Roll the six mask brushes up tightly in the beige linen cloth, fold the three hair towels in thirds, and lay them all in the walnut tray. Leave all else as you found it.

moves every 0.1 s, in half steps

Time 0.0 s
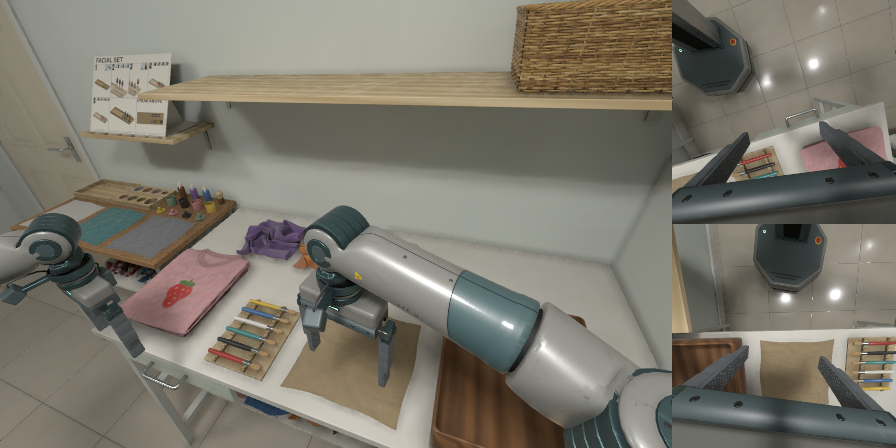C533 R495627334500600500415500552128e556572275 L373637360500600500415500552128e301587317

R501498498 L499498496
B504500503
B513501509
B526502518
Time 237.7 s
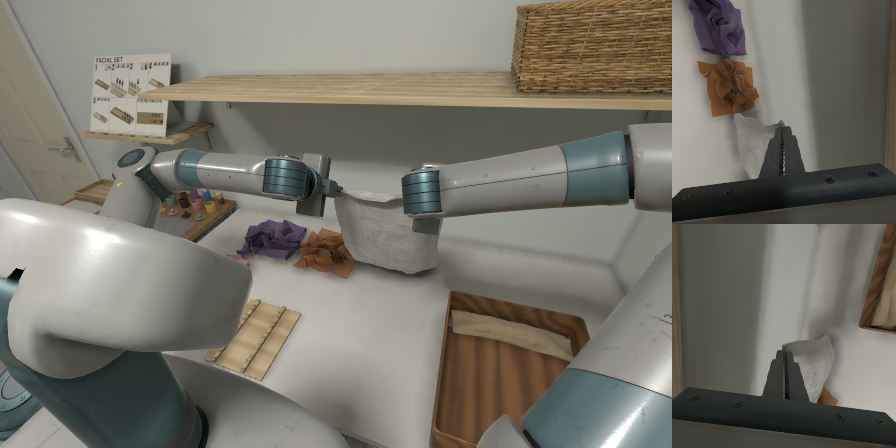C533 R550591411531551580481586453004e591530306 L494591434533551580519414547004e392562406

R502394499529502487500e490476480 L491394505530498489500
R502398499527502487500e491478482 L491398505528498489500
R504406499525502488500e492482484 L493404503526498490500
R504412500525504488500e491484488 L493410503526496490500
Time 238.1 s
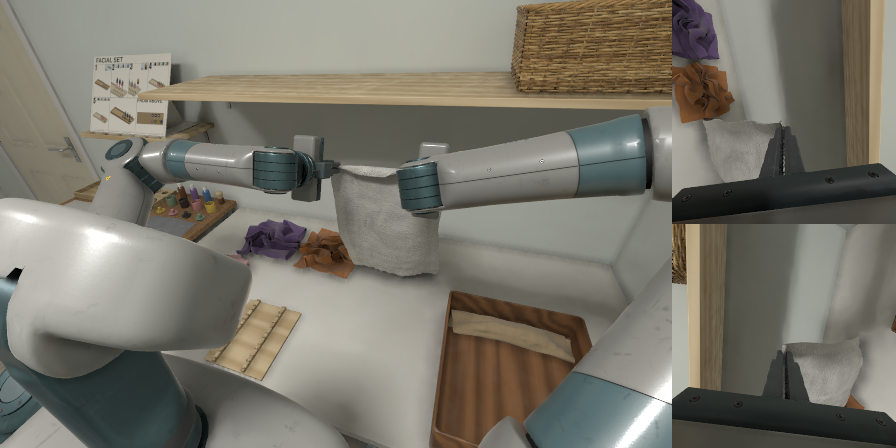C533 R550574411534535587487594467004e590525301 L494575434536535586513406533004e390556404

R504418500524504489500e492486490 L493416503524496491500
R504424500522504490500e493488492 L493422503522496491500
R504430499518504491500e495490493 L493430503519498493500
R504440499515502494500e496492495 L493440503517498494500
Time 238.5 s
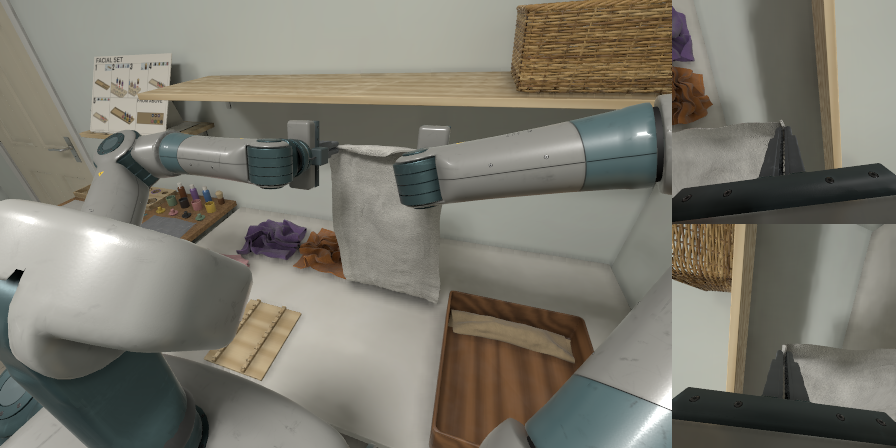C533 R549562412535522591492597479004e589523299 L494562434537522590508403521004e389553403

R504458499511502496500 L495458504
L495476504
hold
hold
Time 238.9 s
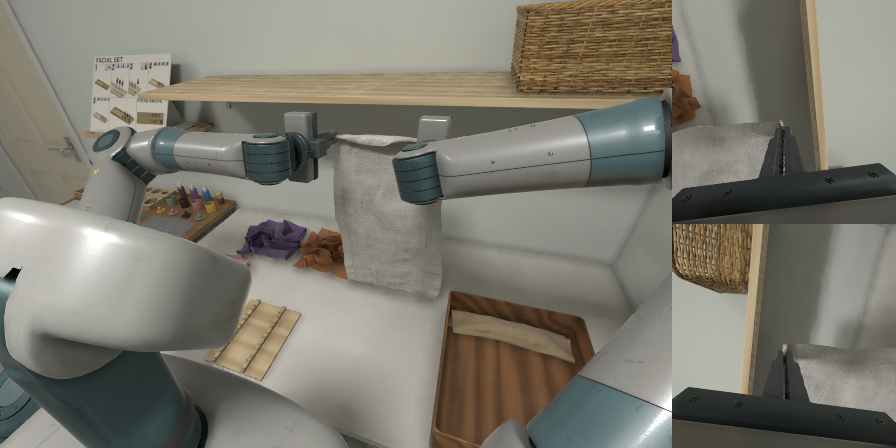C533 R549557411535517592493598484004e589522298 L494557434538517591506402516004e389551402

hold
hold
hold
hold
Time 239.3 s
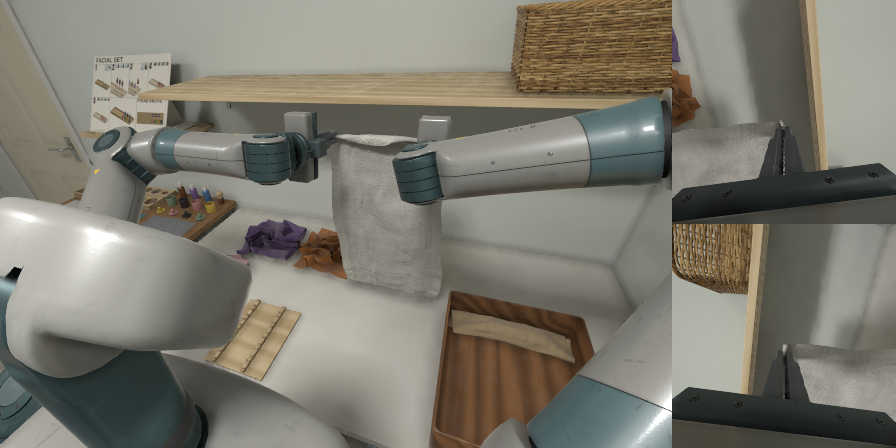C533 R549557411535517592493599484004e589522298 L494557434538517591506402516004e389551402

hold
hold
hold
hold
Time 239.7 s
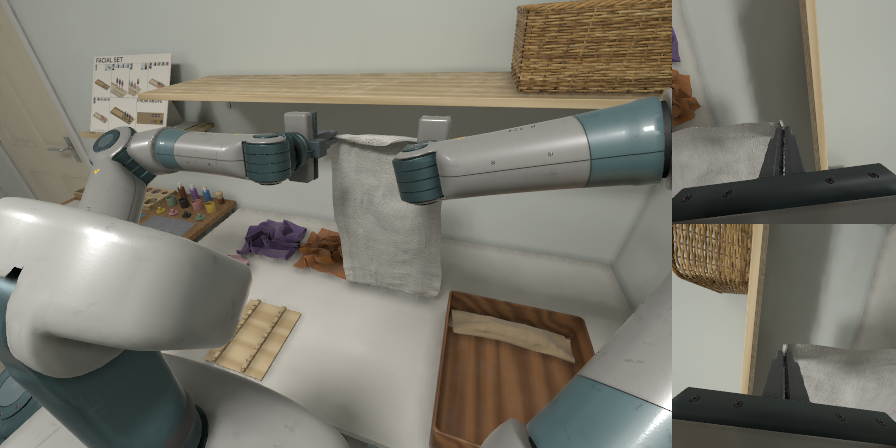C533 R549557412535517592493599484004e589522298 L494557434538517591506402516004e389551402

hold
hold
hold
hold
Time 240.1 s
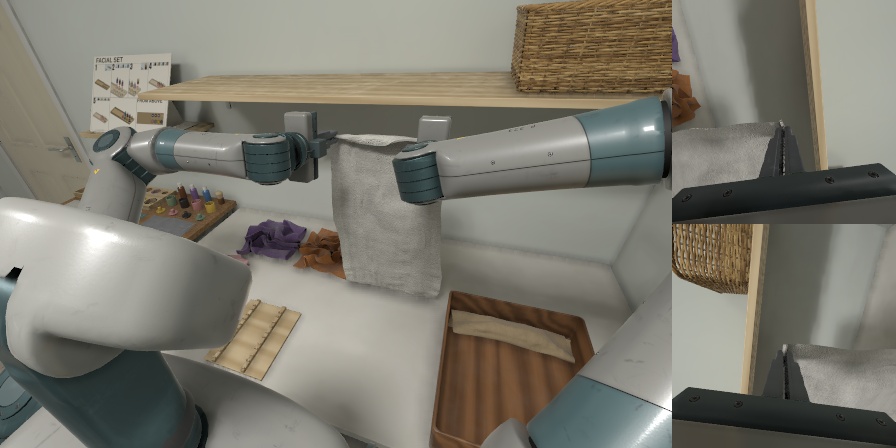C533 R549557411535517592493599484004e589522298 L494557434538517591506402516004e389551402

hold
hold
hold
hold
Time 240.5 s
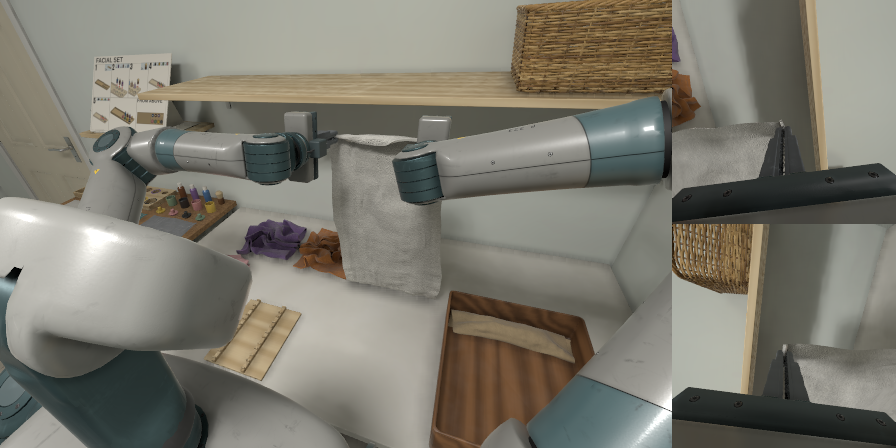C533 R549557412535517592493599484004e589522298 L494557434538517591506402516004e389551402

hold
hold
hold
hold
R506486498501504497500 L494484500502498499500
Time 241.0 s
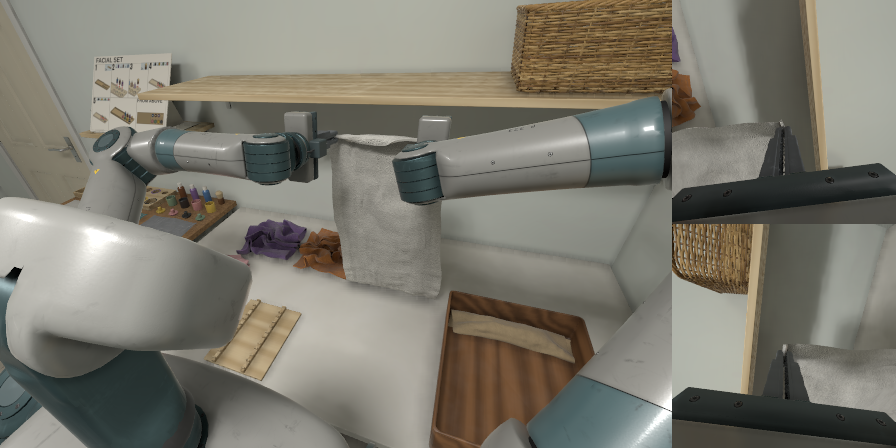C533 R549557412535517592493599484004e589522298 L494557434538517591506402516004e389551402

R505470496503504497500 L492468501504498499500
R502448495507504495500 L489446500507498497500
R500432494509504496500 L487432499509498496500
R500422494511504496500e487480482 L484420498511498496500
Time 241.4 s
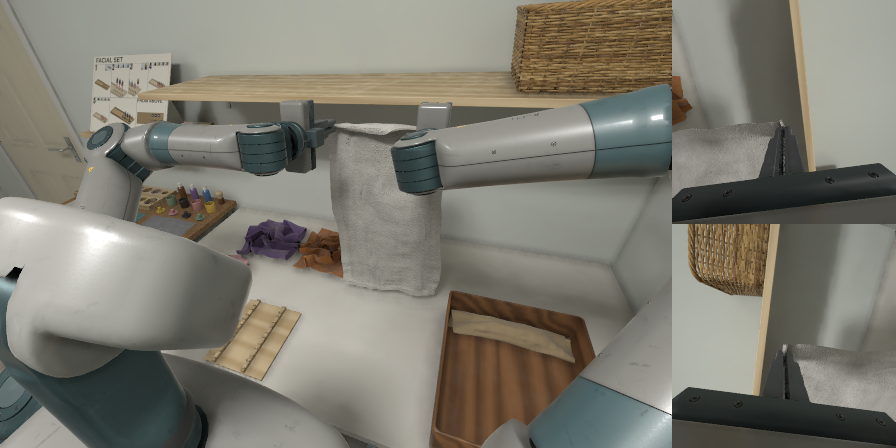C533 R549549411536513592495599488004e588520296 L493549434538513591505401512004e388549401

R500414494511502496500e484478480 L484414498511496496500
R500414494510502494500e484478480 L482414498511496496500
R499416492510504494500e487480483 L485416499511496496500
R502430493509504496500e488484490 L485428501511498496500
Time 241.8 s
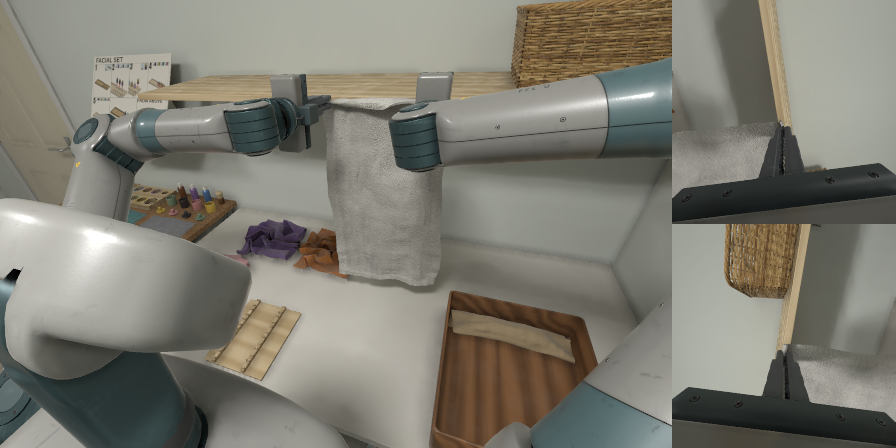C533 R547535410536506593498600494004e586517292 L491535433538507592502400507004e386544398

R502442495507504497500 L487442501509498496500
R504464499 L488462502
hold
hold
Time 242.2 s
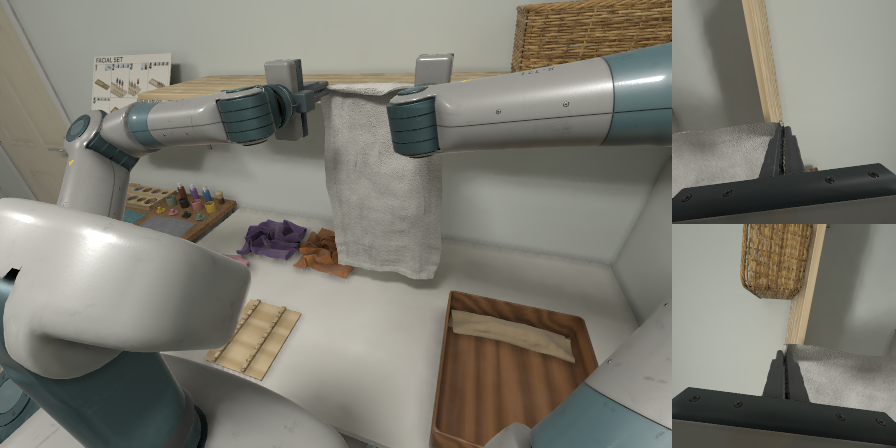C533 R547529410536504593499600496004e585515290 L490530432539504592501400503004e385542397

hold
R507498497
hold
hold
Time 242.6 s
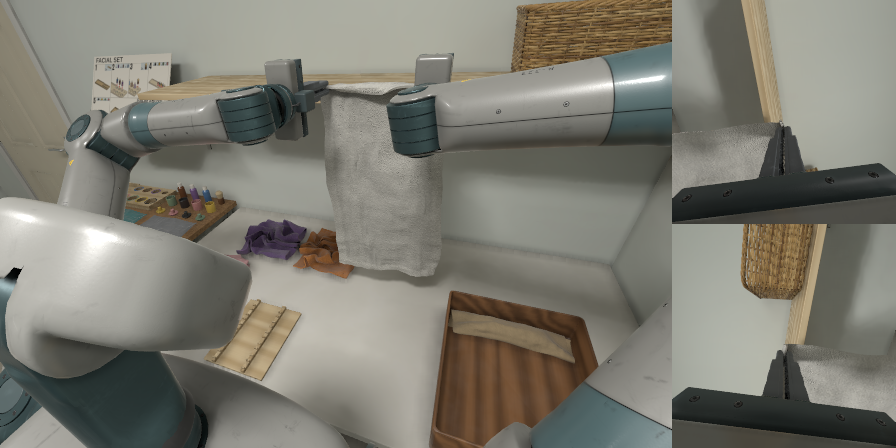C533 R547529410536504593499600496004e585515290 L490529433539503592501400503004e385542397

hold
hold
hold
hold
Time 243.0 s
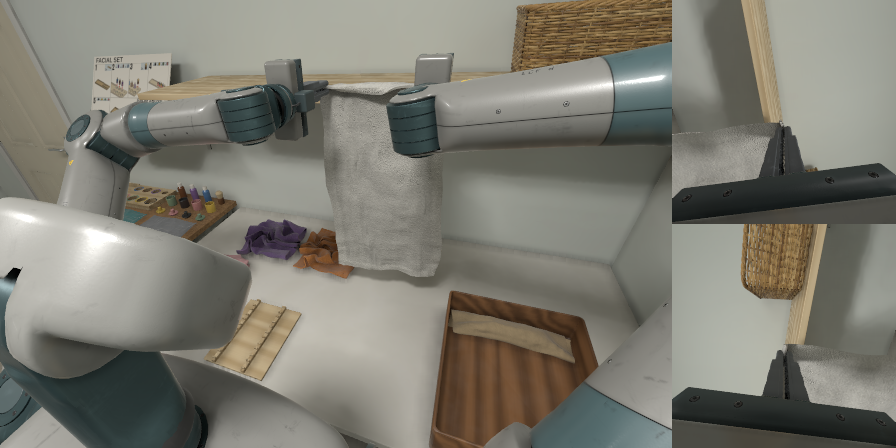C533 R547529410536504593499600496004e585515290 L490529432539503592501400503004e385542397

hold
hold
hold
hold
hold
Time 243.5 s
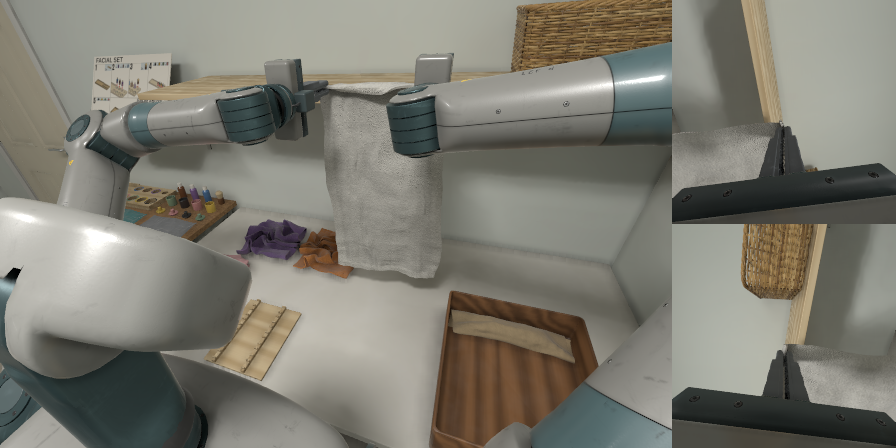C533 R547529410536504593499600496004e585515290 L490529432539503592501400503004e385542397

hold
hold
hold
hold
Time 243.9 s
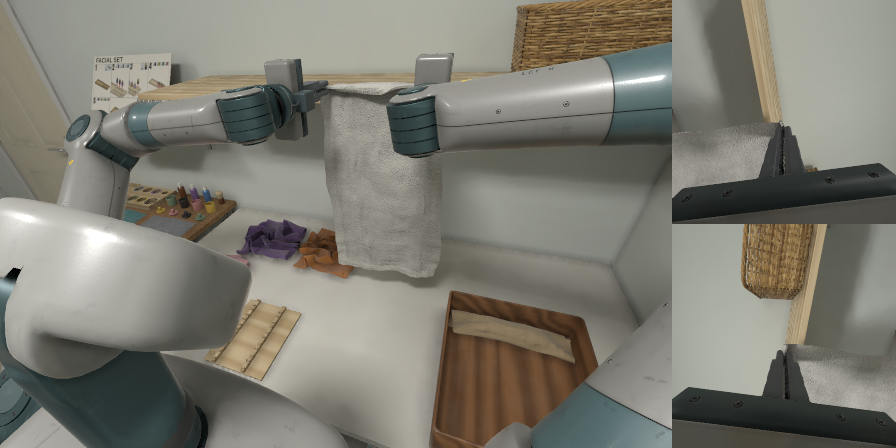C533 R547529410536504593499600496004e585515290 L490529432539503592501400503004e385542397

hold
hold
hold
R515512505498504501500 L502512510498496501500
R521528511496504501500 L510526515494496502500
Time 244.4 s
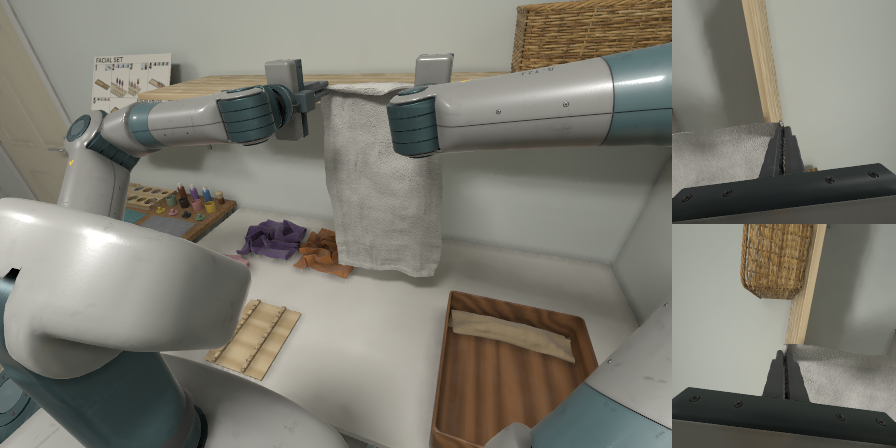C533 R547530410536504593499600496004e585515291 L491530433539504592501400504004e385542397

R528542517493504503500 L518542519493496503500e523512510
R529548519491504504500 L520548520491496505500
R527552515489504504500 L519552516491498505500
R523552510489502504500 L518552513489498504500
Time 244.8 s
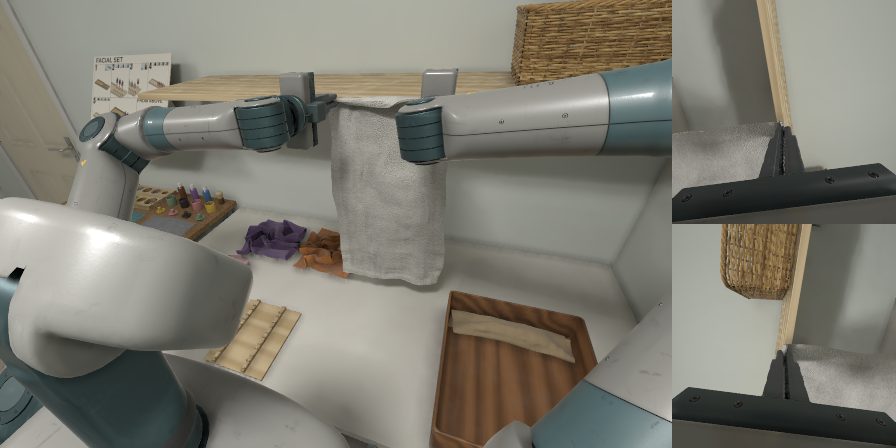C533 R550538413536509593496600491004e587518293 L495538436538509592504400508004e389543398

R520556507487502505500e509516514 L514554510487498505500
R517560504485502506500 L512558508485498506500
R514562503483502506500 L508560505483498506500
R508564499483502506500 L503562501483498506500
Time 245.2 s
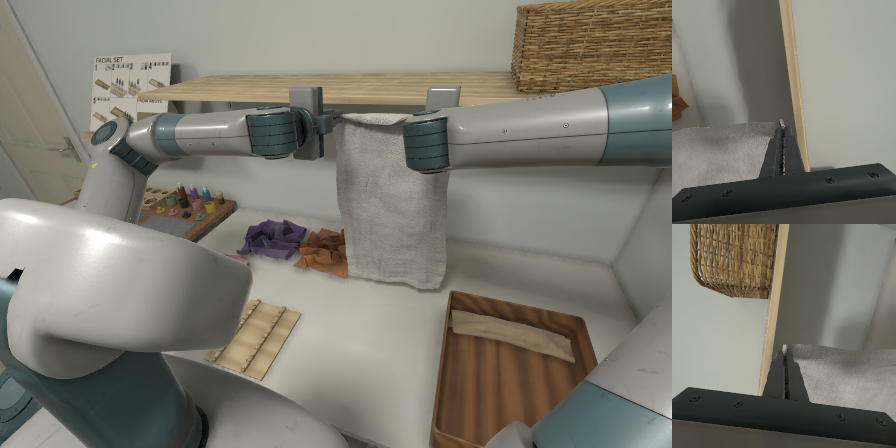C533 R552546414536516592494599485004e589520294 L497546436538516591506401515004e392546400

R503564492481502507500 L497564493482498509500
R498566484479502506500 L492566486480498510500
R494566474477502507500e498500505 L486566475478498510500e503508503
R489568466475502507500e496496501 L483566468476498509500
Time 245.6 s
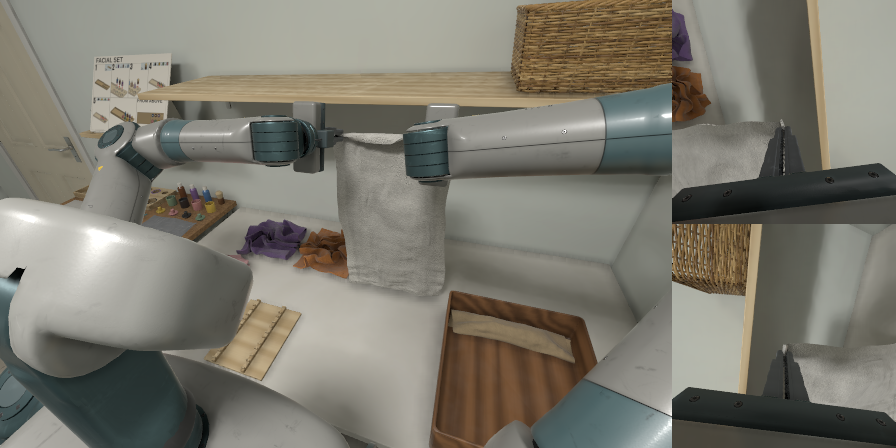C533 R552558412535528589490596474004e590522295 L497558434536528589511404526004e393549402

R487570460474502510500 L481568462474498510500
R485570454472502511500 L479568457472498511500
R483570451470502511500 L478570453471498513500
R481570445470502511500 L476570447471500513500
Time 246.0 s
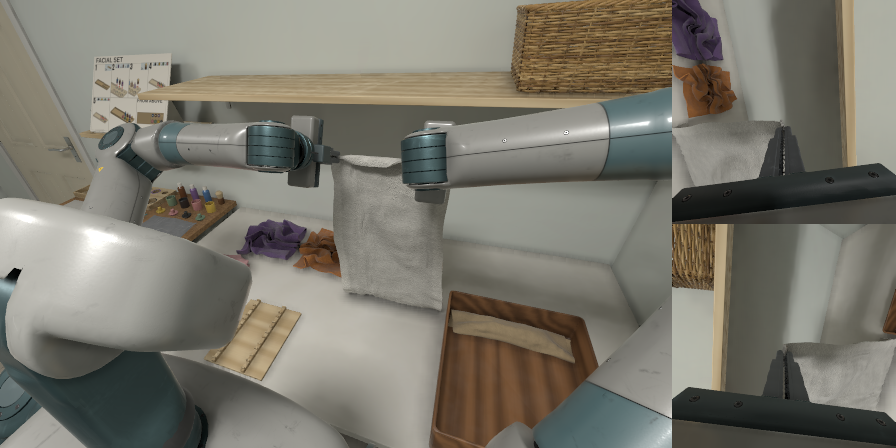C533 R549569405533543584484590460004e590521294 L494569427534543584516410540004e393550402

R478568438468502512500 L473568440471500513500
R476568432468502512500e497494493 L469568435470498511500
R474568426468502510500 L467568429469498514500
R473570425468502510500 L468568427469498514500e504500500
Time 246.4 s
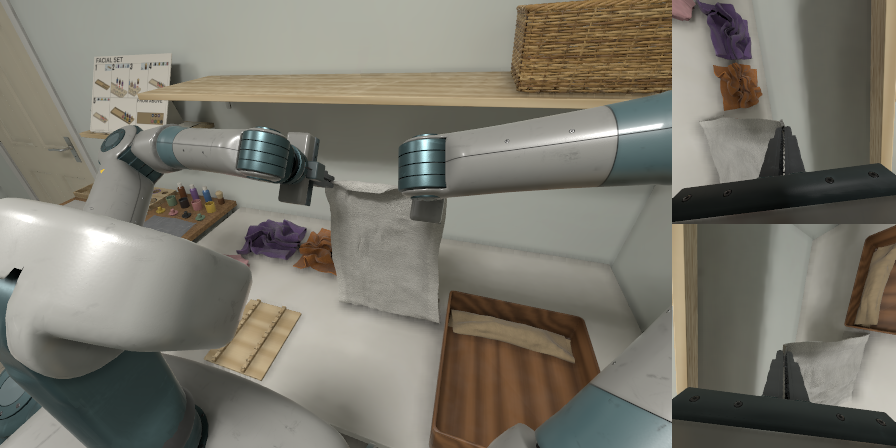C533 R545580394530558576479582446004e590520292 L489580416531558576521418553004e393551402

R473570423466502511500 L467568425467498515500e497482493
R473570423466502513500 L467568425467498515500e496476489
R473570423466502513500 L467568425467498515500e498486494
R471570423466502513500 L467570425467500515500e503504501
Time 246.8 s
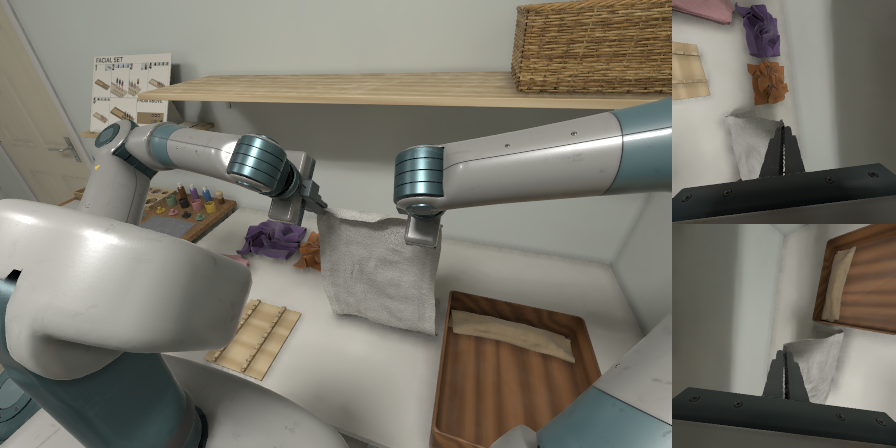C533 R540591382525572565473570433004e590520291 L484591404527572565527430567004e393548401

R472572427466502513500 L468572429467500515500
R473572429466500511500 L470572432467500515500
R474574433468500510500 L471574434469498514500
R477574434468500510500 L471574436469498514500
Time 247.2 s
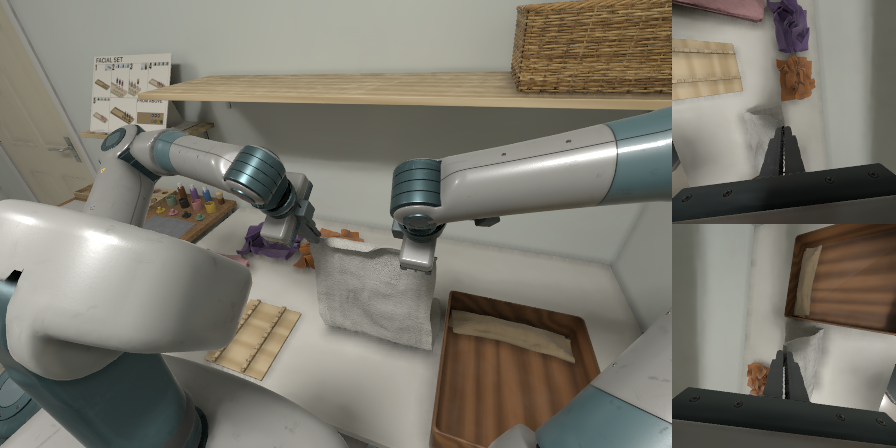C533 R535603371520583552469556423004e591522293 L480603393521583551531445577004e393550402

R478574436468502512500e506516526 L472572438471498513500
R476572438468502512500e504518526 L472572438469500514500
R477572440468502512500e505520530 L475570439471500513500
R477572440469500510500e507524534 L475570441471500513500
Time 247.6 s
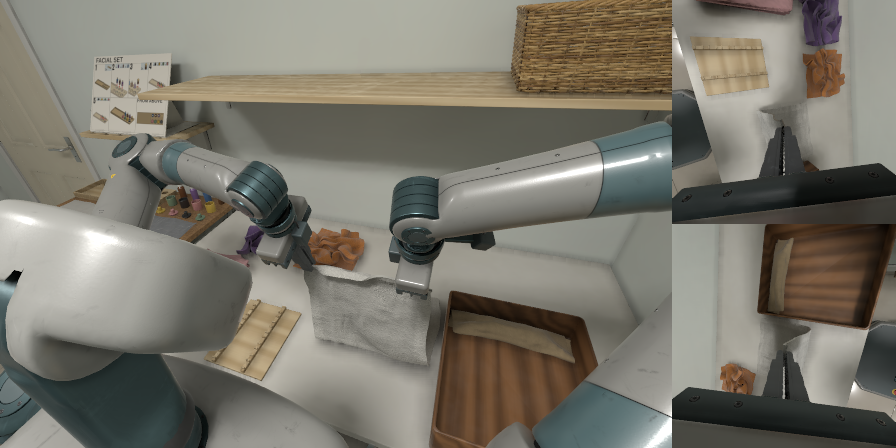C533 R532614361515592537466540415004e591524296 L476615384516591537534460585004e395556404

R478570442469500510500e507526536 L477570445471500513500
R479570444471500509500e508528538 L475568445471500513500
R479568446472500511500e508532538 L476566447473500513500
R482566447472500511500e507534536 L476564449474500510500
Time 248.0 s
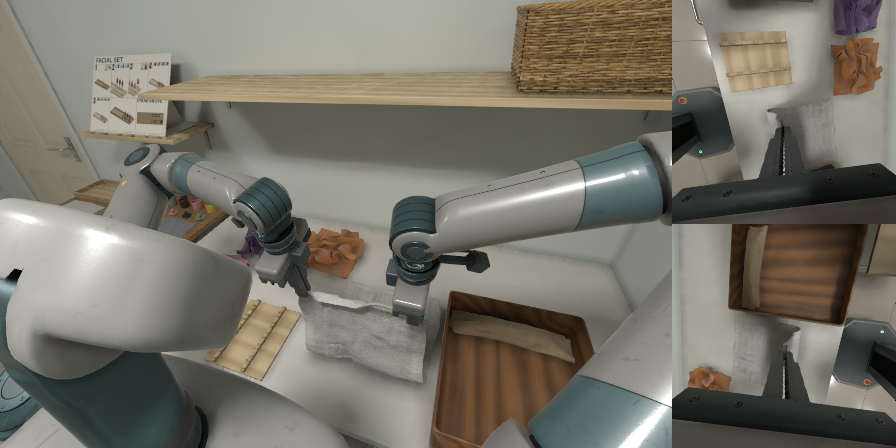C533 R528626353509597524464525410004e592528302 L473626375510597523536475590004e396562407

R483562449474500510500e507536536 L479562450475500512500
R484560453475500507500 L480562454476500511500
R483558455475500507500 L481558456476500511500
R484556457477500507500 L480556458478500510500
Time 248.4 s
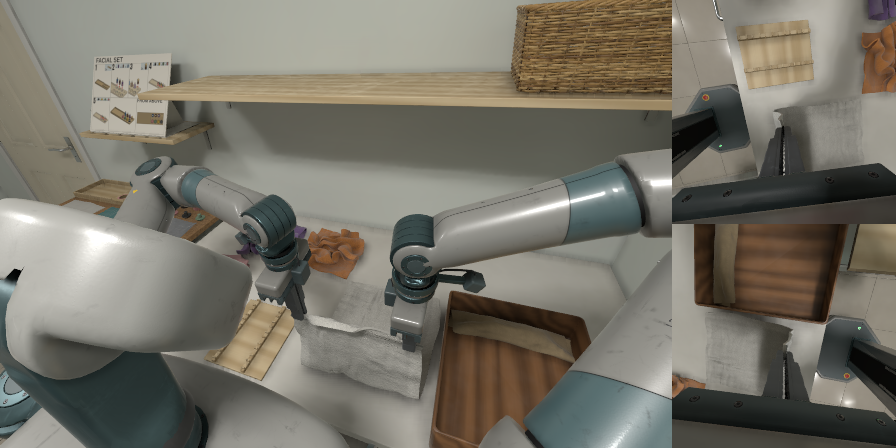C533 R525635346504599511463511408004e594533307 L470636368505599510537489592004e397570409

R484554459477500507500 L483552461480500510500
R488548462479500506500 L485546465481500507500
R492534473 L488532475
L492518486491500504500
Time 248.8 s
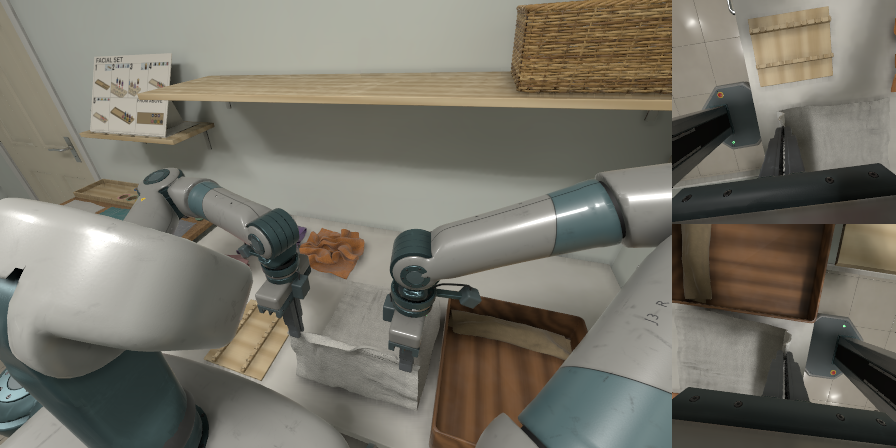C533 R523643341500600501463501407004e595539312 L468643363502600501537498593003e397577410

L495506493
hold
hold
hold
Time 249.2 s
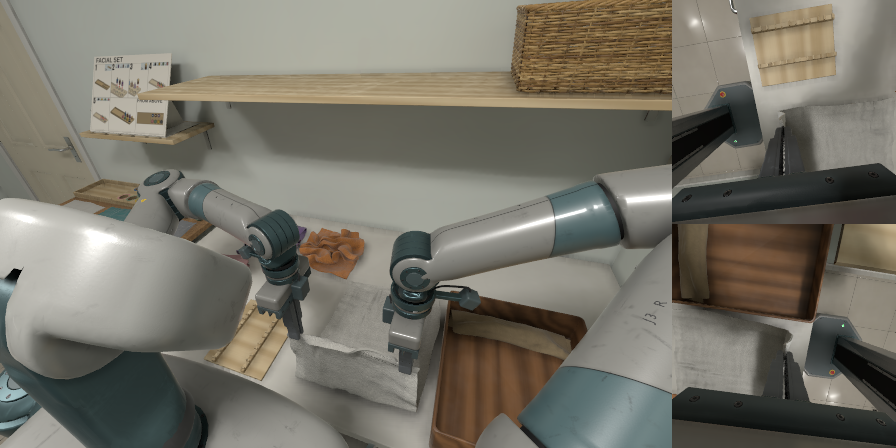C533 R523643340500600501463501407004e595540312 L468643363501600500537500593003e397578410

hold
hold
hold
hold
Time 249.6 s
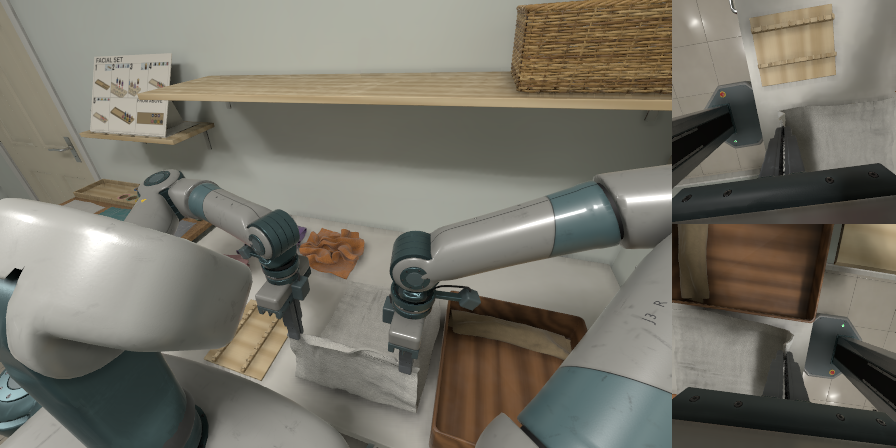C533 R523643340500600501463501407004e595540312 L468643363501600500537500593003e397578410

hold
hold
hold
hold
hold
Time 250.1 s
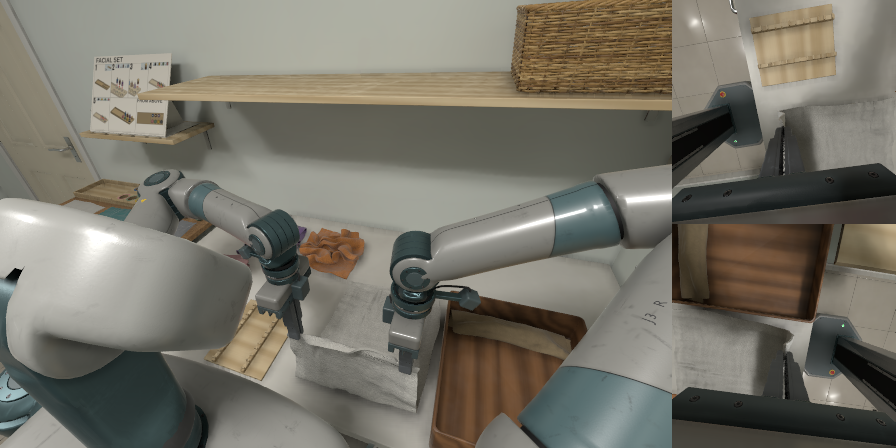C533 R523643340500600501463501407004e595540312 L468643363501600500537500593003e397578410

hold
R505502507493500503500 L503500507495500504500
R510504515487500505500 L509502518490500506500
R517508528481500507500 L515506528482500509500
R520510535477500507500e509534518 L519510538478500510500
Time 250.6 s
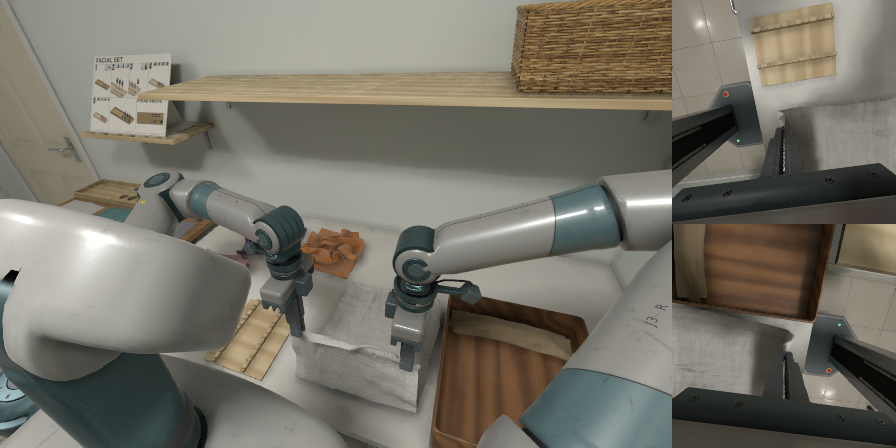C533 R524643343498600496463496407004e596542313 L469643365499600496537504593003e397579410

R522514541473500508500e506540526 L521514543475500512500
R524518546471500509500e504544533 L522518547473500513500
R526522550468500512500e502554540 L526522550471500513500
R529528553468500512500 L529526553469500514500
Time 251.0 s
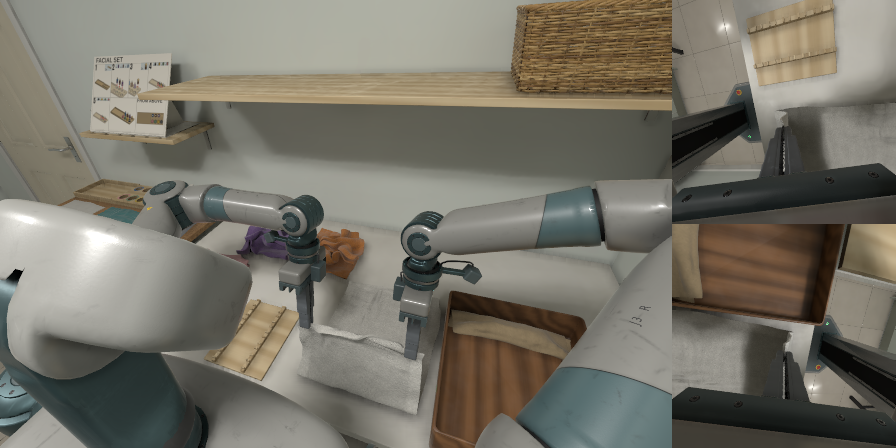C533 R528646350492598481464480409004e598549317 L473646372493598481537521591003e397585411

R530532555466500513500 L530532557467500515500
R530536557464500514500 L529538560466500513500
R531544559464500514500 L529546560464500514500
R532552561463500514500 L529552560464500514500
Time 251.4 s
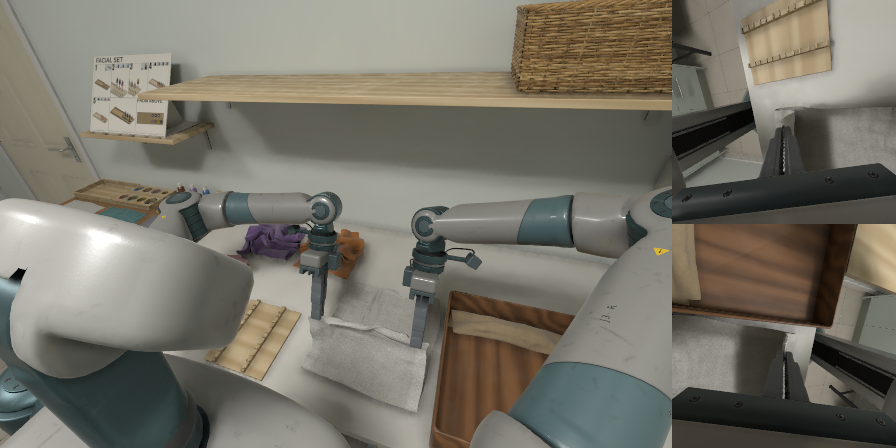C533 R533652360485592463466460415004e596560325 L478652382485592462534540585003e403593412

R531560559464500514500e463588578 L529560560465500515500e570556497
R530564557464500514500 L528564558467500515500e576554492
R526564550468500512500 L526564550469500514500e582538490
R523562543470500511500 L521560543470500511500e581530488
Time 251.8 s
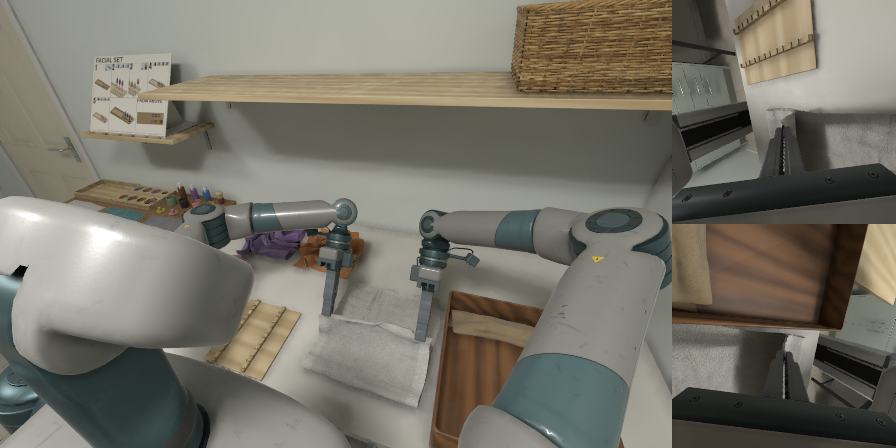C533 R538660368479582447469443424004e591574337 L482660390479582447530557576003e414602411

R518556536474498510500 L516554537474500510500e583520488
R515550528476498509500 L514550531478500509500e580522485
R511544524478498509500 L510544526479502508500e581526482
R509538518481500507500 L508538521483502506500
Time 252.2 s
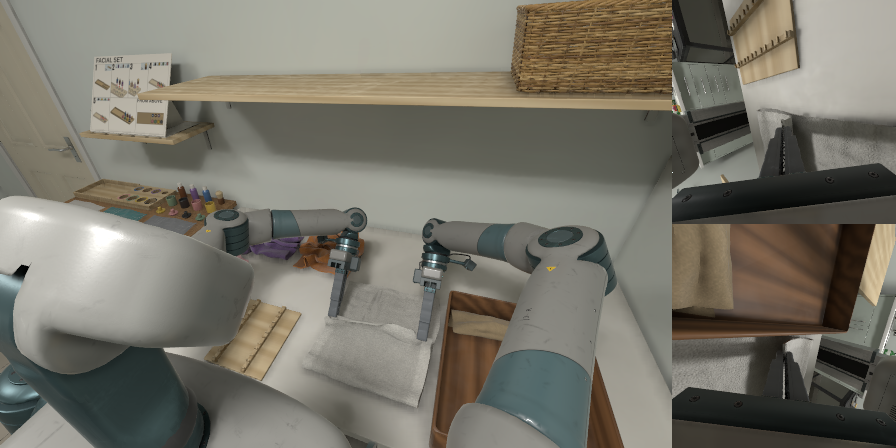C533 R541670375474571435474430434004e584586345 L486670397474571434526571566003e426605409

R508532514483500506500 L506532515486500508500
R506526510487500505500 L504526511490500506500e559526482
R502518506 L502518506
L499508503496502501500
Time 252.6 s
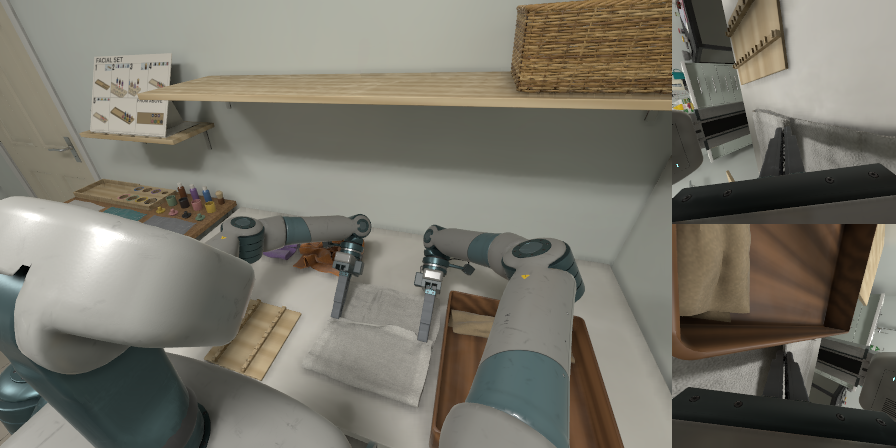C533 R542675378472565429476424440004e578594349 L487675400472565429524576561003e434609406

hold
hold
hold
hold
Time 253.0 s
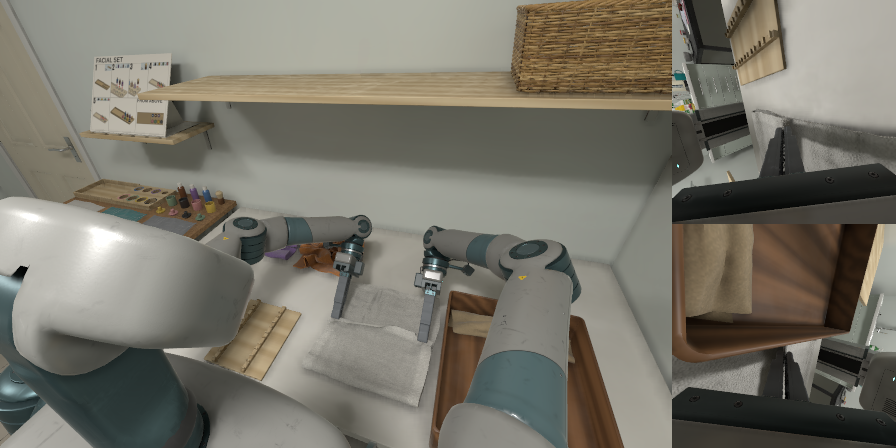C533 R542675378472565429476424440004e578595349 L487675400472565429524576560003e435609406

R499498496498500501510 L497498497500500500510
R498496494498500501512 L497496497500500500513
R495494493 L498494494
R496492495 L499492496
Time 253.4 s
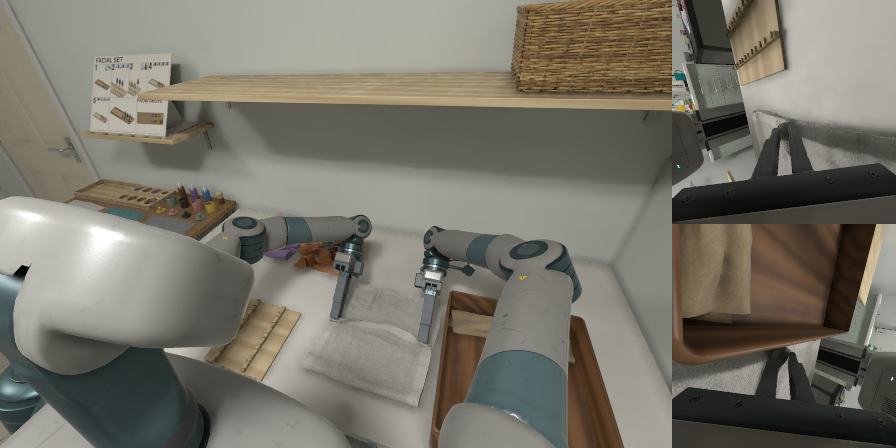C533 R542675377471564429476423441016e578595349 L487675400471565429524576560016e434609406

R500492506 L502492506
R507492519 L507492519
R511494530 L513494529
R514494537 L515496535e566500477
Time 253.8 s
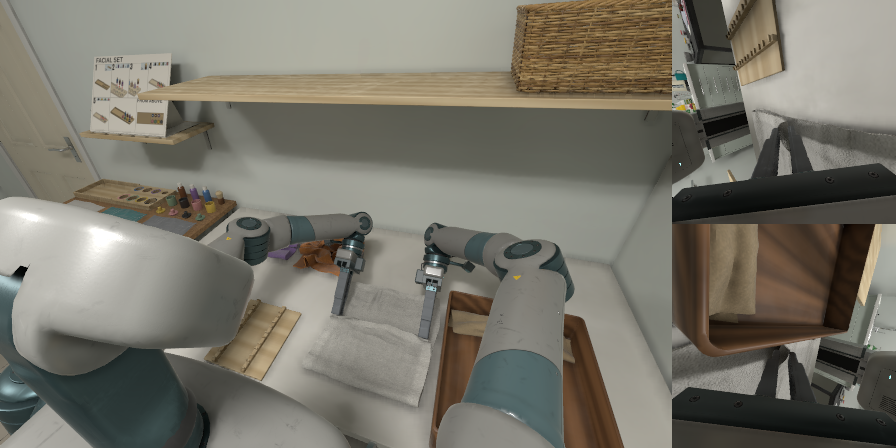C533 R544674381471564429476423441016e576596351 L488674403472564429524576560016e437609405

R514496537 L514496536498500501500e578490470
R511494534502498499500 L513494534500500500500e582478469
R511488528507498497500 L511486530507500497500e555468481
R510480526515500494503 L510478526517500494503e517458500
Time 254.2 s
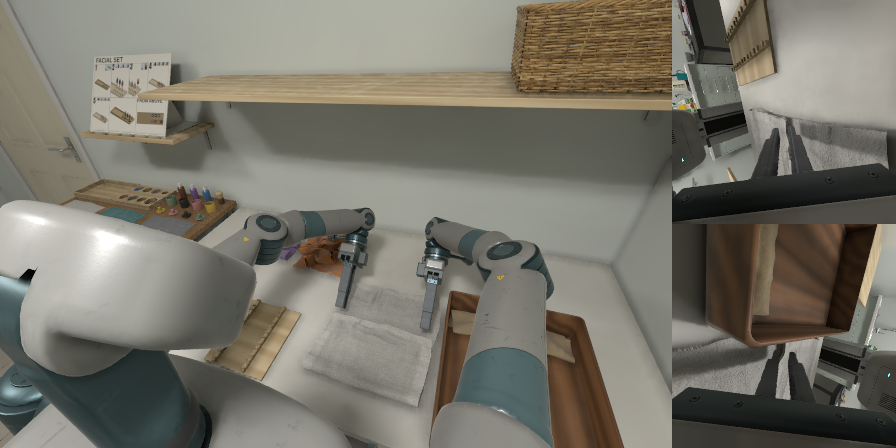C533 R546673387472565430476424439016e571598354 L491673409472565429524576560016e448605402

R513472527522500491500 L508472527522500491500e490450508
R512472532525500488500 L509472529526500490503
R515472539529500487500 L512472536530500489500
R517472545534500487504e512448493 L514472542533500485503
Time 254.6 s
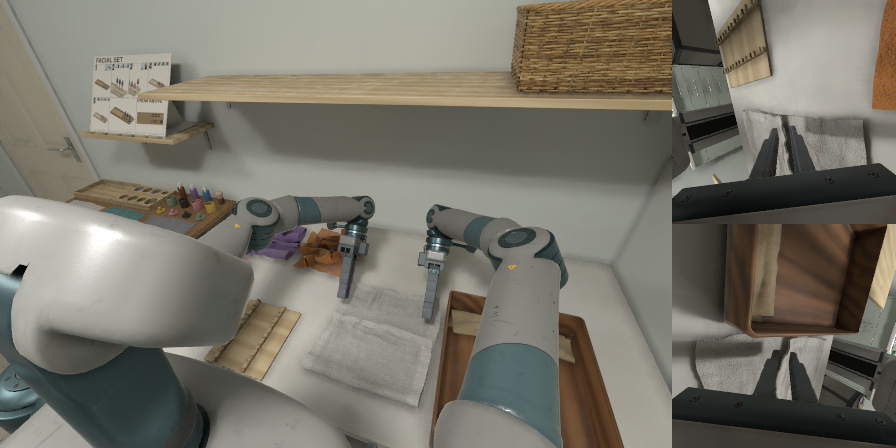C533 R548669392477576440472435429023e573590352 L493669414476576440528565571023e444595404

R521474550536500486500e514446486 L516474547535500485500
R523476553537500486500e512448487 L517476551537500484500
R524480557539500485500e511456489 L519480555539500483500
R525486559539500485504e512462487 L520486557539500485504
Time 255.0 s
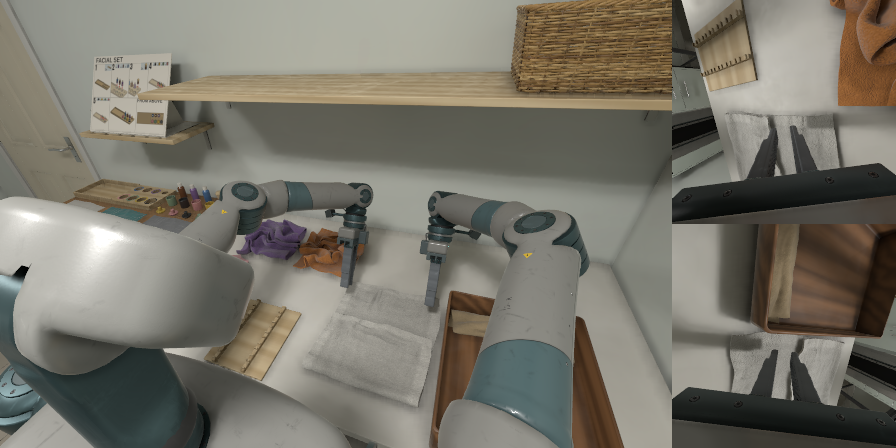C533 R552665402483589457467454417027e576581350 L496665423483589458533546582027e439585406

R525492559539500485500e512468487 L520492559539500483500
R525500559539500485500e512474487 L521500556539500485500
R524508557537500484500 L520508552537500484500
R522516552537500486504 L517516549537500484504
